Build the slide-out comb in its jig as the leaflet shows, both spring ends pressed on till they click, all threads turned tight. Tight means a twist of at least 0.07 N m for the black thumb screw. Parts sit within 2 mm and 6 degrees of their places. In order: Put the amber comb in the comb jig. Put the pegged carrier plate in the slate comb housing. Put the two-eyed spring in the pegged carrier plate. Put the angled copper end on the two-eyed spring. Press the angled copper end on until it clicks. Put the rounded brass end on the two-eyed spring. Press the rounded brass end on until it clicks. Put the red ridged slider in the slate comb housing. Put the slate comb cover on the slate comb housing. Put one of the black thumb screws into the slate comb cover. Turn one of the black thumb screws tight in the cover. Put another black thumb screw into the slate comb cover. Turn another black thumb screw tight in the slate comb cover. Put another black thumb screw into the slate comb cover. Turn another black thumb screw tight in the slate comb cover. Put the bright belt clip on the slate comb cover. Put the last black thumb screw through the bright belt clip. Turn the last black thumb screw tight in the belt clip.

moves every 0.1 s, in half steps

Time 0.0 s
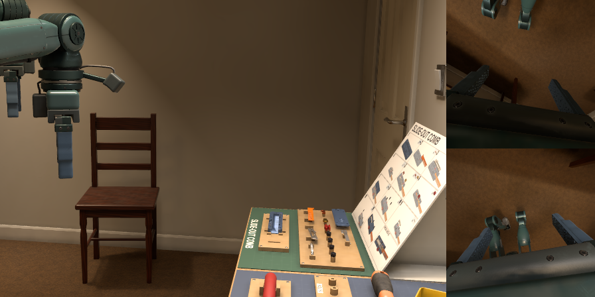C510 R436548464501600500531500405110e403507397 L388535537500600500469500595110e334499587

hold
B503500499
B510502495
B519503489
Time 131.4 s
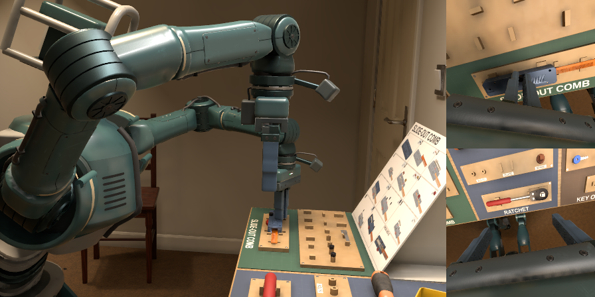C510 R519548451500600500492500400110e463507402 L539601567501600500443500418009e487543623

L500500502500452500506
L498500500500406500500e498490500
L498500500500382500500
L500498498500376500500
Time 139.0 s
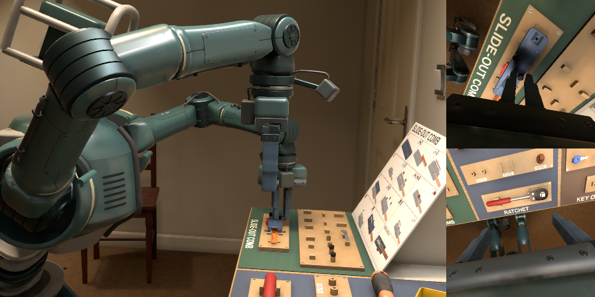C510 R519548451500600500492500400110e463507402 L539601567501600499596499530015e486540622

L500500500500386500500
L500500500500386500500
L500500500500386502500e498490500
L500500500500384502500
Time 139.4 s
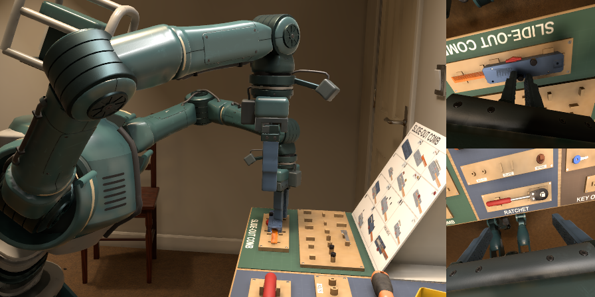C510 R519548451500600500492500400110e463507402 L539601568500600500543500590015e486538622

L500500498500384500500
L500502500500386500500e498492500
L500500502500386500500
L500498500500386500500
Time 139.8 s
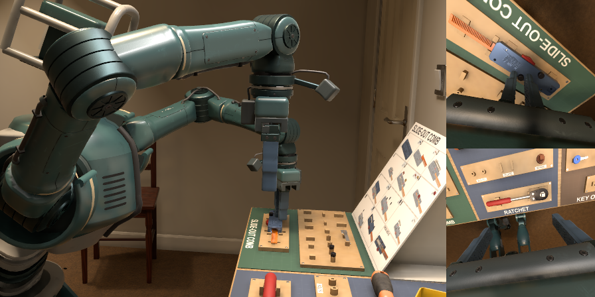C510 R519548451500600500492500400110e463507402 L539601568500600500463500593015e486536621

L500500500500386500500e499490498
L500500500500386500500
L500500500500392500500
L500500500500430500500
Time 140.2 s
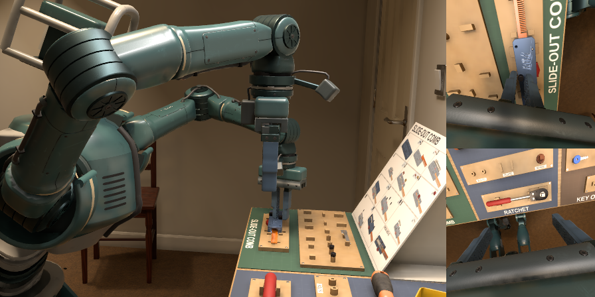C510 R519548451500600500492500400110e463507402 L539601568500600500409500541015e486535621

hold
L500500500500496500500
hold
L498500500500508500485e498494500
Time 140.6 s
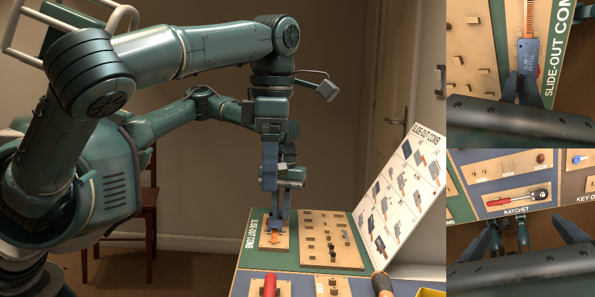C510 R519548451500600500492500400110e463507402 L539601568500600500407500536015e486535621

L498500500500550500500e500498498
L500500500500596500500
L500500500500618500500
L500500500500622500500e501510502
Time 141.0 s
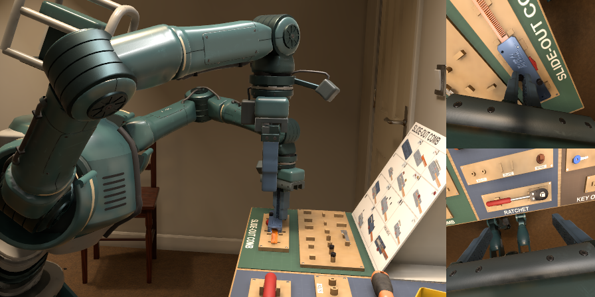C510 R519548451500600500492500400110e463507402 L539601568500600500449500586009e486536621

L500500500500624500500
L500500500500624500500e500504502
L500500500500624500500
L500500500500624500500
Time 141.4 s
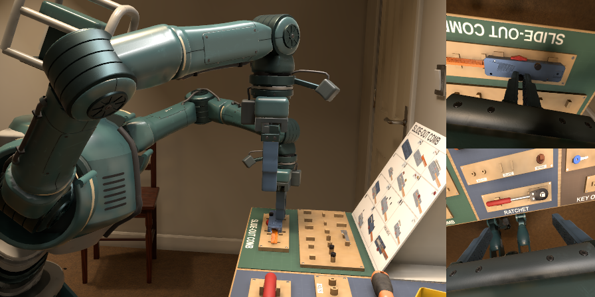C510 R519548451500600500492500400110e463507402 L539601567500600500535500594009e486537622

L500500500500624500500e500506502
L500500500500624500500
L500500500500624500500
L500500500500624500500e500504502
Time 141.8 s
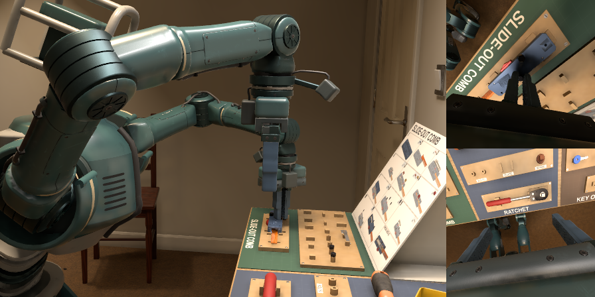C510 R519548451500600500492500400110e463507402 L539601567501600500595500532009e486539622

L500500500500624500500
L500500500500624500500
L500500500500626500500
L500500500500624500500e500504502
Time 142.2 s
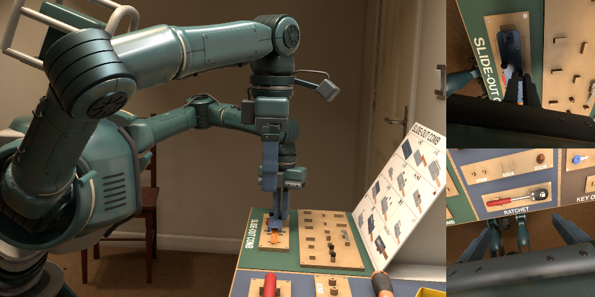C510 R519548451500600500492500400110e463507402 L539601567500600499584499446010e486541623

L500500500500624500500
L500500500500624500500
L500500500500626500500e500506502
L500500500500626498500
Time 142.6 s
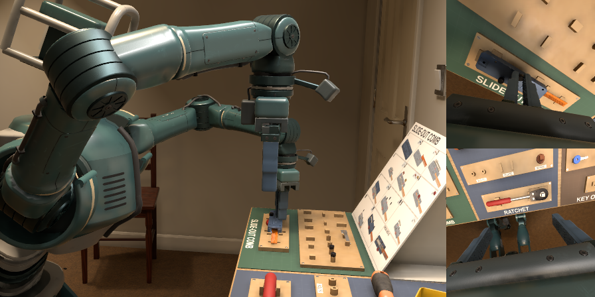C510 R519548451500600500492500400110e463507402 L539601567500600499511499401010e487542623

L500500500500624498500e500502500
L500500502500616500500
L500500500500576500500
hold
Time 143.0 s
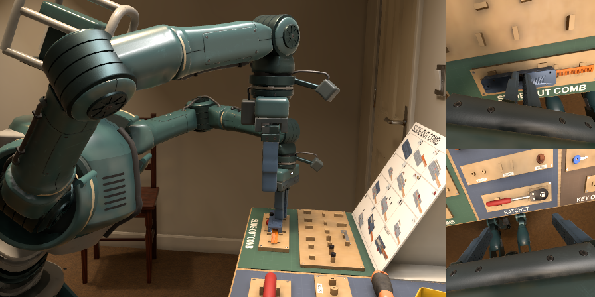C510 R519548451500600500492500400110e463507402 L539601567501600499448500414009e487543623

hold
hold
L500500500500502500510
L500500500500502500509
hold
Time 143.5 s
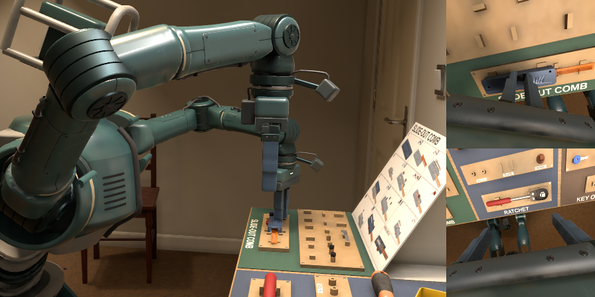C510 R519548451500600500492500400110e463507402 L539601567501600499447500415018e486543623

hold
hold
hold
L504480493500494500500
L509462482500484500500
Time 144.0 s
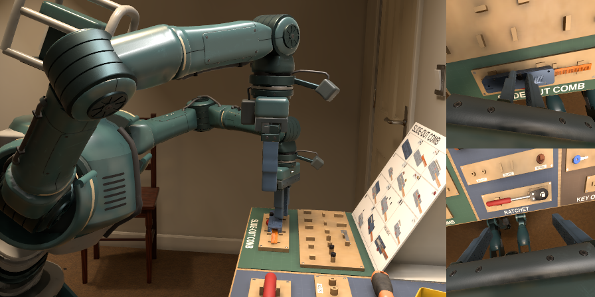C510 R519548451500600500492500400110e463507402 L540598567501600499450500414018e487543623

L521464456500446500500e531474465
L533482432500406500500e546470446
L542494420500384500500e557474430
L543498416500380500500e554478425
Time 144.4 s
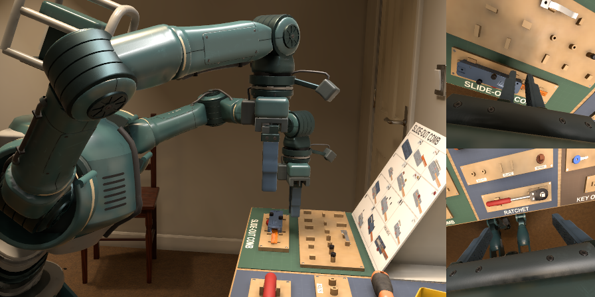C510 R519548451500600500492500400110e463507402 L546595554500600500503500400018e495537612

L541500417500380500500e550484422
L541500417500380498500e544486420
L541502419500380498500e539488419
L541502417498380500500e536490414
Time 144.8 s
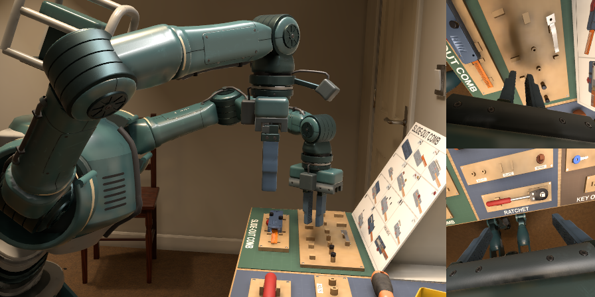C510 R519548451500600500492500400110e463507402 L555595535500600500584500446018e505534595

L541506419498382500500e530494413
L537512427500390498500
L524522452500424498500
L512526478499460498500
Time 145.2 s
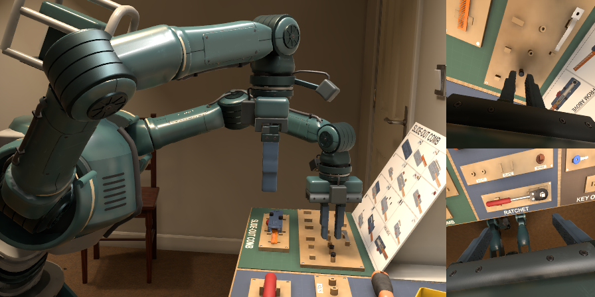C510 R519548450500600500492500400110e463507402 L561598522500600500600500509018e510535579

L505520495
L500508498500496500500
L500500500
hold
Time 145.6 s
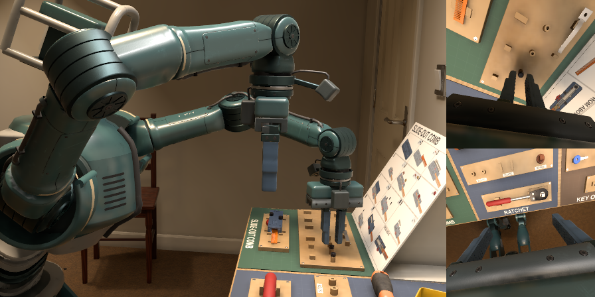C510 R519548451500600500492500400110e463507402 L561600521500600500599500513018e511536578

hold
L500506500
L500510500500498500500
L500514500
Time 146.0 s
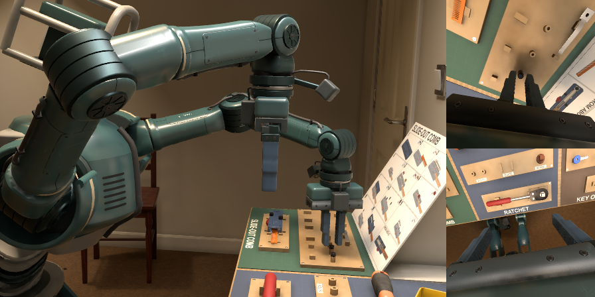C510 R519548451500600500492500400110e463507402 L561601521500600500599500514018e511536578

L500512500
L500508500
L500504500
hold
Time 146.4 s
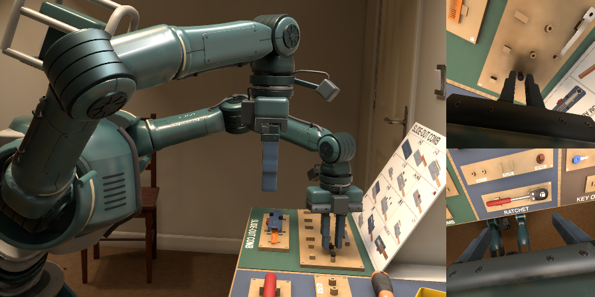C510 R519548451500600500492500400110e463507402 L561603521500600500599500514018e511537578

hold
hold
L500500500500500500482
hold
hold
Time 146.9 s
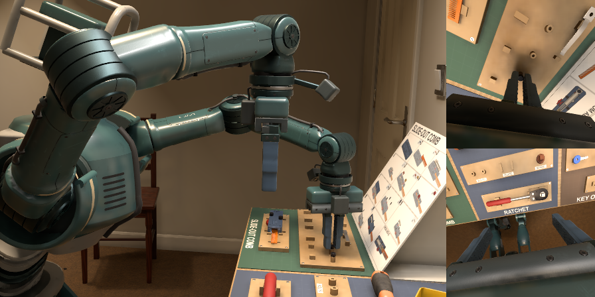C510 R519548451500600500492500400110e463507402 L561603521500600500599500514010e511537578

hold
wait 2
L500480502500488500500
L497462505500470500500
L488456516500436500500e486464515
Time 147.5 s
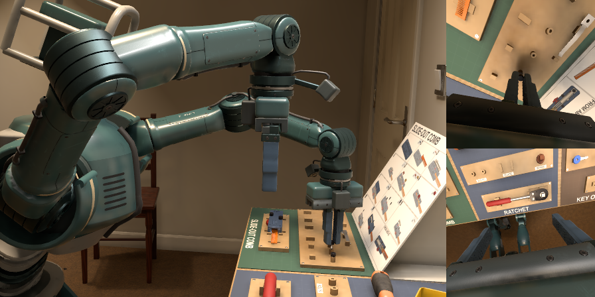C510 R519548451500600500492500400110e463507402 L561599522500600500597500523009e511535579

L479466526498404500500e481460528
L472480536498386500500e478464540
L469492542500382502500e477474544
L467498543500382502500e475472541
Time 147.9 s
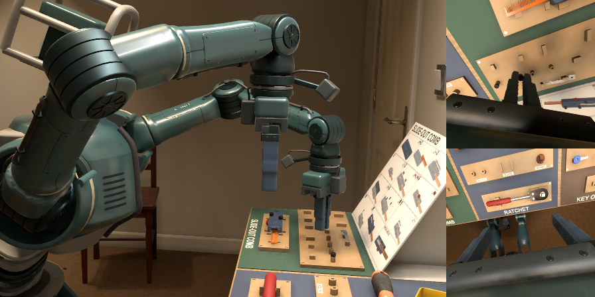C510 R519548451500600500492500400110e463507402 L556594529501600500555500584009e506528586

L467500543500382500500e471472540
L467500543500382500500e470472540
L467500543500380502500e471480540
L467500543500382502500e474492547
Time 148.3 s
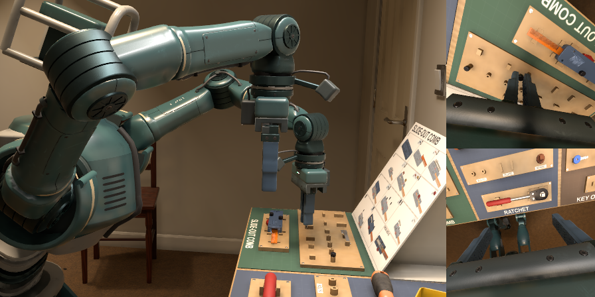C510 R519548451500600500492500400110e463507402 L549594538500600500473500596009e500523594

L467500543500382500500e475504551
L467500543500382500500e471504551
L467500543500382500500e472506549
L467504543500382500500e470508546
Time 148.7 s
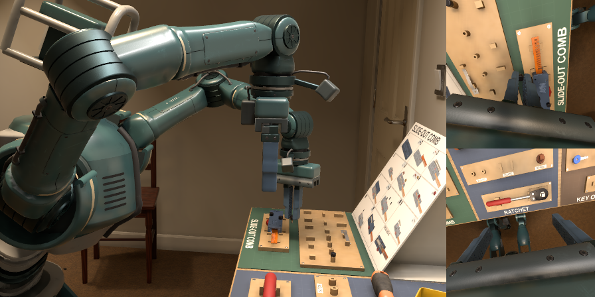C510 R519548451500600500492500400110e463507402 L542594547500600500410501543009e495523605

L470508540500386500500e470502540
L478518530500404502500e480500524
L488522516500430502500e491498510
L494518507500462500500
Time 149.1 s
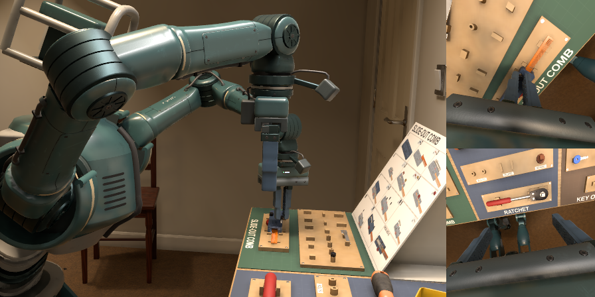C510 R519548451500600500492500400110e463507402 L538596554500600500402500481009e490524611

hold
L500500500500498500500
hold
hold
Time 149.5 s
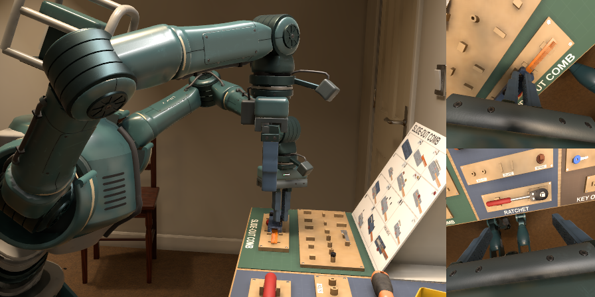C510 R519548451500600500492500400110e463507402 L538598554500600500404500470009e490524611

L500504500
L500506500
L500506502
hold
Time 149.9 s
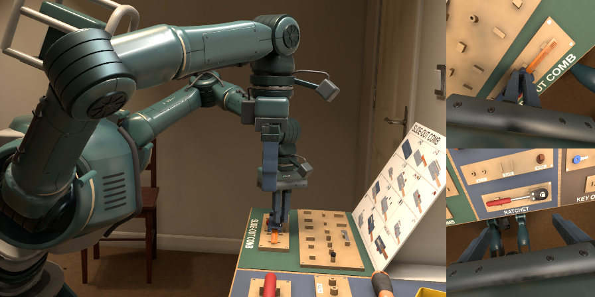C510 R519548451500600500492500400110e463507402 L538599554500600500404500471009e490524611

L500502502
L500502500
hold
L500502500
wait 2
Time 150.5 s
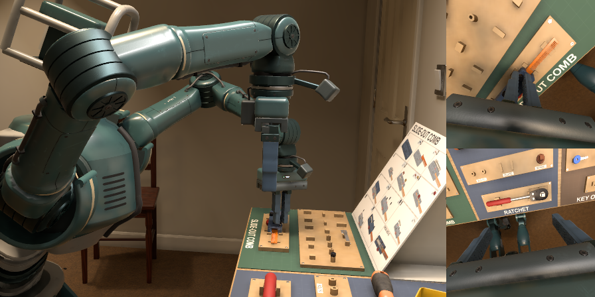C510 R519548451500600500492500400110e463507402 L538599554500600500404500471009e490524611

L500504500
L500508500
hold
hold
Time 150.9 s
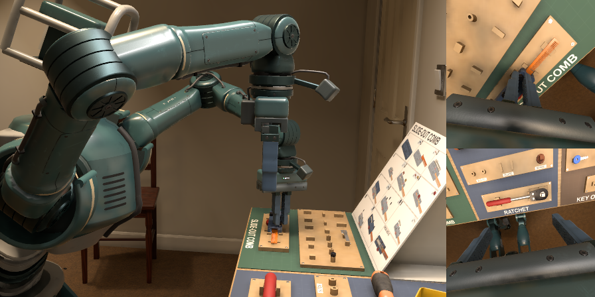C510 R519548451500600500492500400110e463507402 L538600554500600500404500471009e491525611

L500504500500548500500
L500504500500598500500e505530514
L500504500500622500500
L500504500500622498500
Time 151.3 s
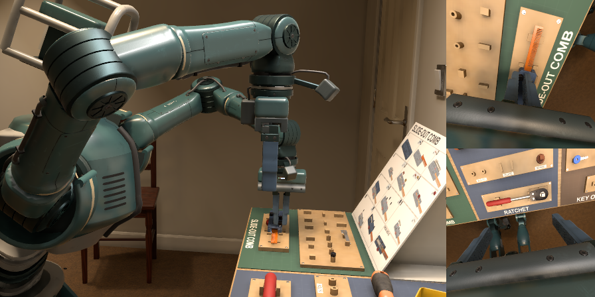C510 R519548451500600500492500400110e463507402 L538600554500600500403500525009e491529613

L502504500500622498500
L501504502500624500500
L501504502500624500500e501512504
L500504502500624500500
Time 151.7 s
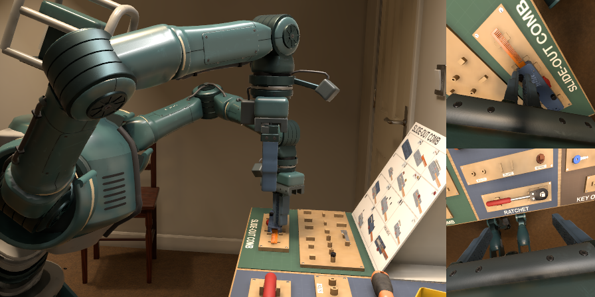C510 R519548450500600500492500400110e463507402 L538600554500600499457501591009e492533614

L500504500500624500500
L500504502500624500500e501512502
L500504502500622500500
L500504502500624498500
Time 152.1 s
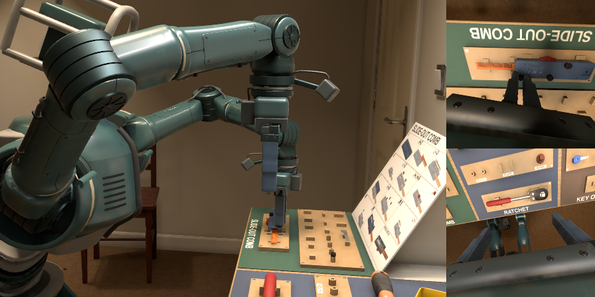C510 R519548450500600500492500400110e463507402 L538600554500600499542500591009e492535615

L501504502500624500500e501508502
L501504502502624500500
L501504502502624499500
L500504502500622498500
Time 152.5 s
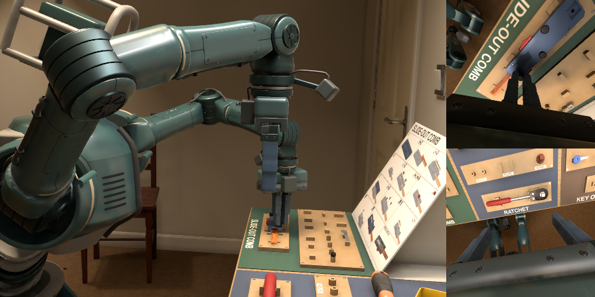C510 R519548451501600500492500400110e463507402 L538600554500600499597500524009e492537616

L500504502502622500500e501510502
L500504502502624500500
L500504502502624500500e499506504
L500504502500624500500
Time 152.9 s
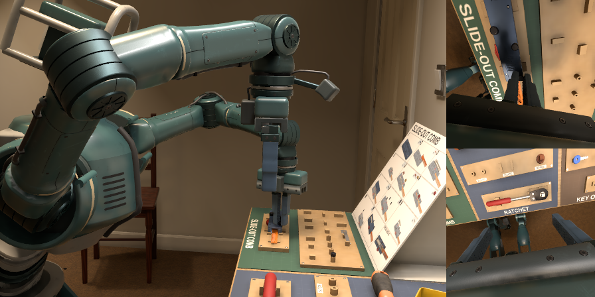C510 R519548451500600500492500400110e463507402 L538600554500600499581499441009e493540616

L500504502500624500500
L500504502500624500500e500506502
L500504502502624500500
L500504502502622500500
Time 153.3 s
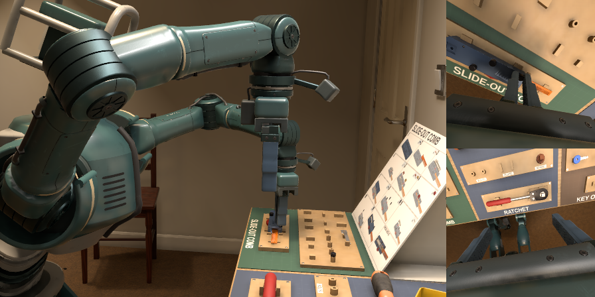C510 R519548450500600500492500400110e463507402 L538600554500600500506500400009e493541616

L500504502500622500500e500506502
L500504502500616500500
L500504502500576500500
L500504502500530500500
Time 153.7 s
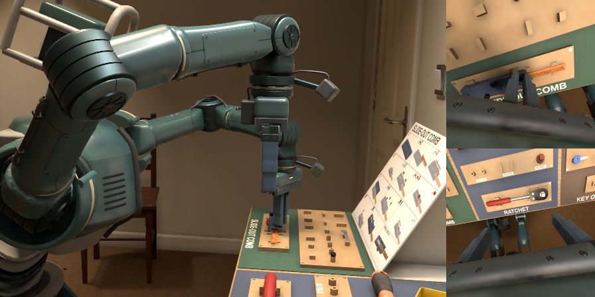C510 R519548450500600500492500400110e463507402 L538600554500600499436500423009e493542617

hold
hold
L500504502500452500510
L500504502500402500506e498494501
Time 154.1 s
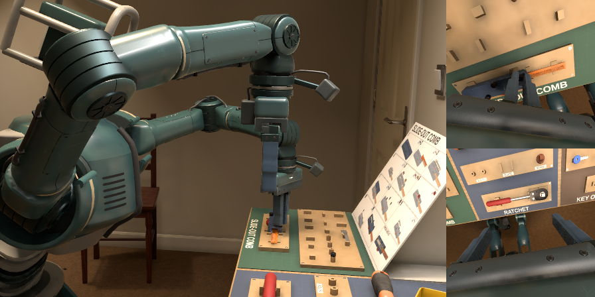C510 R519548451500600500492500400110e463507402 L537600554500600499444500417012e493542617

L502502500500378500500
L500498498500378500500
L500500500500378500500e498490500
L500500502500376500500
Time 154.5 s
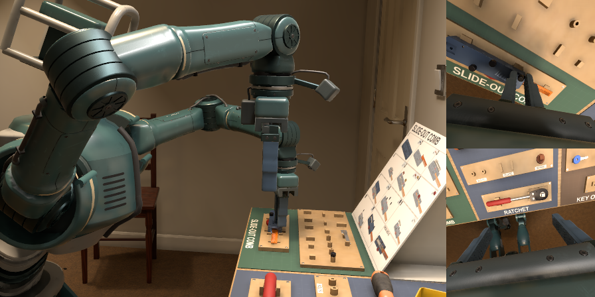C510 R519548451500600500492500400110e463507402 L538601554500600500528500404015e493541616

L500498500500376500500e499488498
L500500500500378500500
L500500498500378500500e499488498
L500500500500378500500
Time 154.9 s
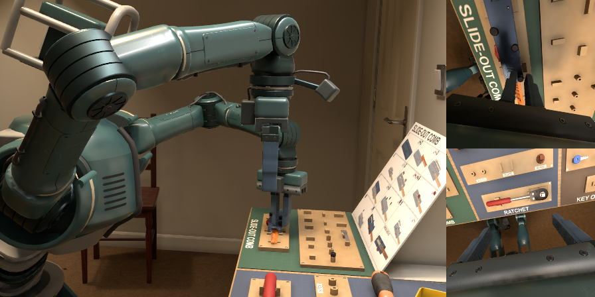C510 R519548451500600500492500400110e463507402 L538601554500600500592500460015e493539616

L500500500500378500500
L500500500500376500500e498490500
L500500500500378500500
L500500500498378500500e496486499
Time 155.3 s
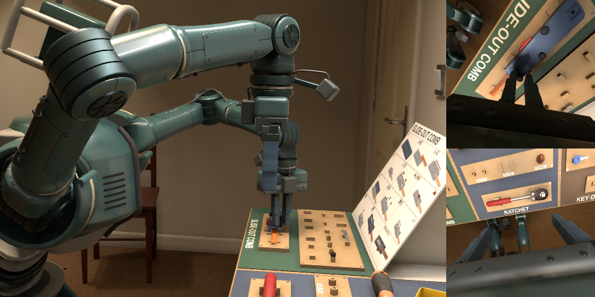C510 R519548451500600500492500400110e463507402 L538601555500600500593500536015e492537615

L500500500498378500500
L500500500500376500500
L500500500500378502500e499488496
L500500500500378500500
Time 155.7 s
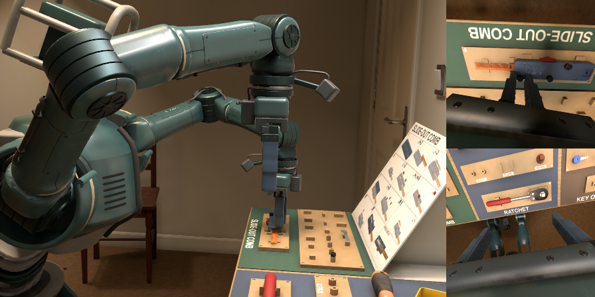C510 R519548451500600500492500400110e463507402 L538601555500600500521500598015e492535615

L500498500500378500500
L498500500500378500500e499486496
L500500500500376500500
L500500498500378500500e497484495
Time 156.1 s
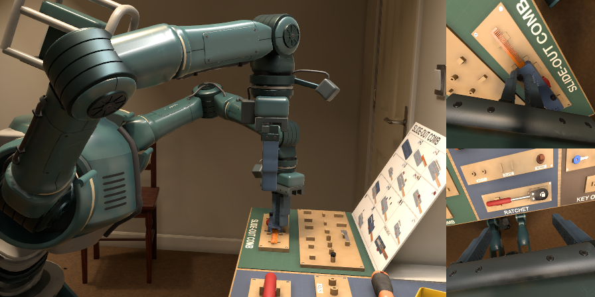C510 R519548451500600500492500400110e463507402 L538601555501600500438500578015e492532614

L500502500498378500500
L500500500498378500500e497484495
L500500500500376500500
L500498500500386500500
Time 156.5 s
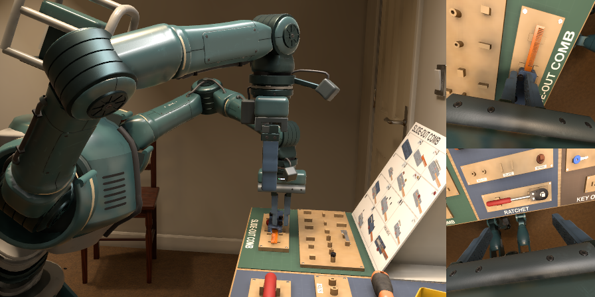C510 R519548451501600500492500400110e463507402 L538601555501600500400501502015e491529613

L500500500500426500500
hold
L500500500500496500500
hold
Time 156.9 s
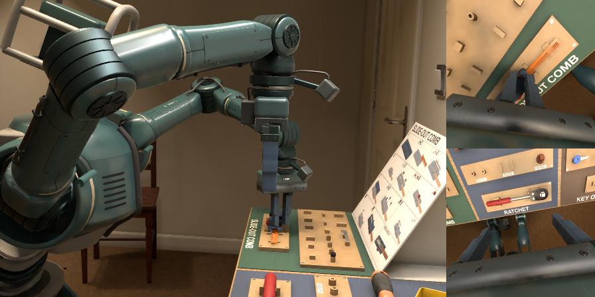C510 R519548451500600500492500400110e463507402 L538601554501600500405501469015e491528613

L500500500500508500485
L500500500500550500500e500502500
L500500500500594500500
L500500500500618500500
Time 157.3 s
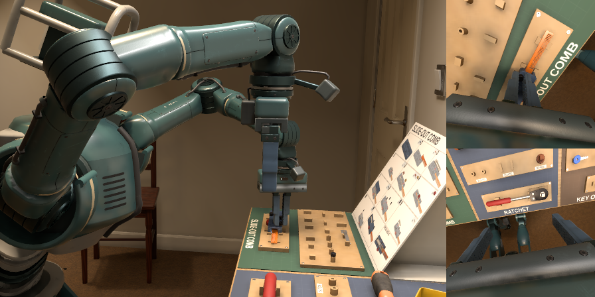C510 R519548450500600500492500400110e463507402 L538601554501600500400501503009e491529613

L500500500500622500500e503514505
L500500500500624500500
L500500500500624500500e501510502
L500500500500622500500
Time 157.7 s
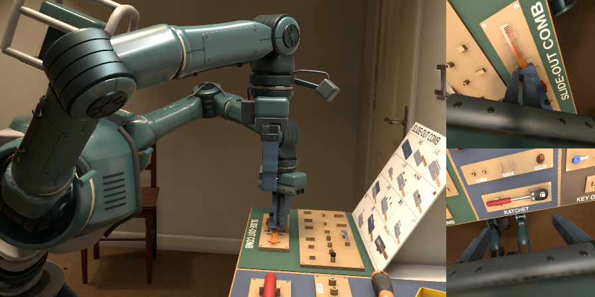C510 R519548451500600500492500400110e463507402 L538601554500600500439501579009e492532614

L500500500500622500500
L500500502500624500500e501512504
L500500502500624500500
L500500502500624500500e501508502
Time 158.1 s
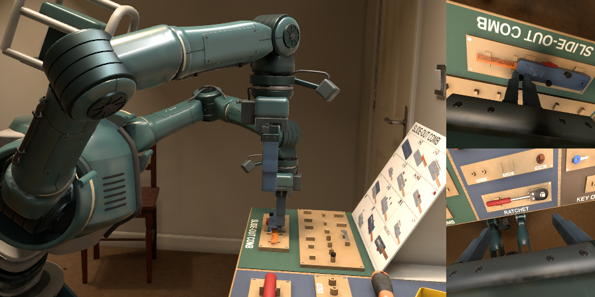C510 R519548451500600500492500400110e463507402 L538601554500600500512500599009e492535615

L500502502500622500500
L500502502500622500500
L500502502500622498500e502510500
L501500502500624500500
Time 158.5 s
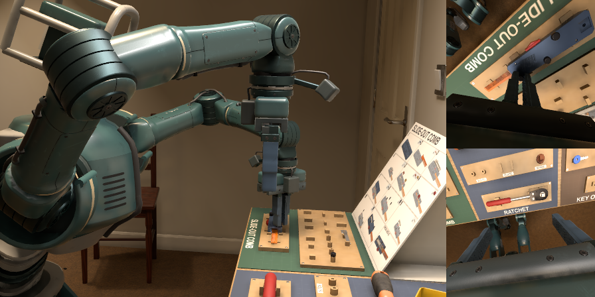C510 R519548450500600500492500400110e463507402 L538601554500600499590500544009e492537616

L501500502502624500500
L500500502502622500500e502506500
L500500502500622498500
L500500502500624500500
